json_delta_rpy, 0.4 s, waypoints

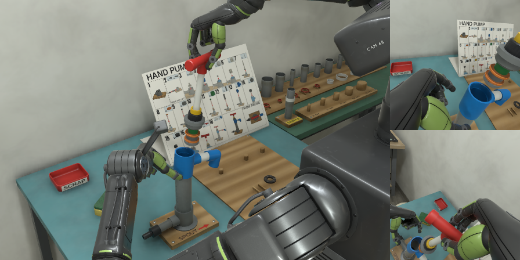R 483 18 462, -1 17 -99, 91 41 6, 13, tips 23 31 124, 25 62 126, 5 55 123, -10 43 56, -22 42 50. L 491 118 212, -9 -71 -70, -99 13 -1, 44, tips 16 -7 125, 15 -87 126, 7 -43 74, -10 -40 66, -21 -39 60. Base. Camera -280 652 902, 66 -53 -53, -63 -78 0

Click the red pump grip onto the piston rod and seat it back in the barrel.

{"right": {"position": {"x": 4.9, "y": 23.7, "z": -1.5}, "rotation": {"roll": 1.7, "pitch": -0.1, "yaw": 0.0}, "grip": 0.00, "thumb": {"thumb_x": -0.7, "thumb_y": 21.0, "thumb_z": -7.0}, "index": {"index_x": -3.1, "index_y": -15.2, "index_z": -5.7}, "middle": {"middle_x": 0.2, "middle_y": -7.3, "middle_z": -4.1}, "ring": {"ring_x": -0.1, "ring_y": 0.1, "ring_z": -0.1}, "little": {"little_x": 0.3, "little_y": 0.0, "little_z": -0.1}}, "left": {"position": {"x": 0.6, "y": -36.2, "z": -3.3}, "rotation": {"roll": 0.0, "pitch": -0.1, "yaw": 0.2}, "grip": 0.45, "thumb": {"thumb_x": 0.0, "thumb_y": -0.1, "thumb_z": 0.0}, "index": {"index_x": 0.0, "index_y": 0.2, "index_z": 0.0}, "middle": {"middle_x": -0.8, "middle_y": -0.3, "middle_z": -0.8}, "ring": {"ring_x": 0.0, "ring_y": 0.0, "ring_z": 0.1}, "little": {"little_x": 0.2, "little_y": 0.0, "little_z": 0.0}}, "base": {"forward": -0.1, "left": -0.1, "turn_left": 0.0}}
